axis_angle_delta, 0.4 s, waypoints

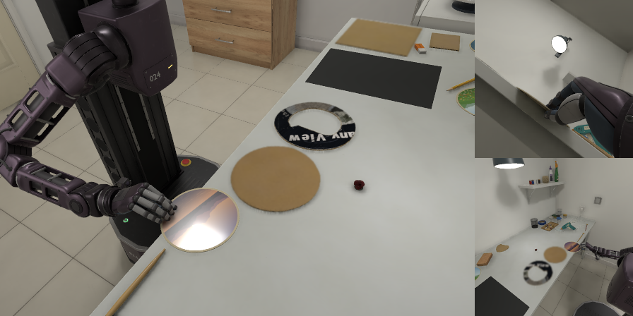R 396 -308 4, 87 24 -43, 41 12 90, 0, tips 13 32 105, 18 43 106, 3 45 105, -11 43 103, -24 42 92. Camera 778 -579 547, -43 59 -68, 84 54 -6

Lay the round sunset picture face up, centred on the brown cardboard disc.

position: 0.1 0.1 1.5; rotation: 0.07 1.00 0.00 0.2; thumb: 0.2 1.9 -0.8; index: -0.1 -0.9 -0.5; middle: 0.0 -0.3 -0.2; ring: 0.1 -0.4 -0.2; little: 0.0 0.0 0.0
